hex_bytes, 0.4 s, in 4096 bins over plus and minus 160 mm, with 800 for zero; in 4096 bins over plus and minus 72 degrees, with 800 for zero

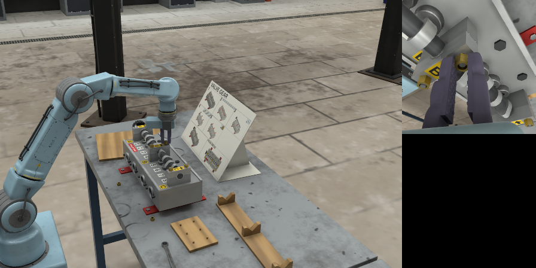R -113 738 1475, -1 100 0, 100 1 2, 12. Base. Camera 922, 1 43 90, 100 -1 0

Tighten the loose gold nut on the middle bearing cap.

7C27ED8037FC802D20FFF800800800
